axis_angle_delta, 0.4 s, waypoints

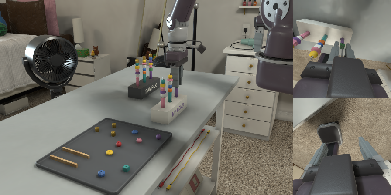R 313 -271 997, 0 0 -100, 0 -100 0, 94. L 486 52 887, -1 0 -100, 31 -95 0, 22. Base. Camera -163 826 1206, 68 -65 -35, -69 -72 -1

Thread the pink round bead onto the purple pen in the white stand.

right position: 0.0 0.0 0.0
left position: -0.3 0.8 6.8; gripper: 2.7
base: 0.0 0.0 0.0
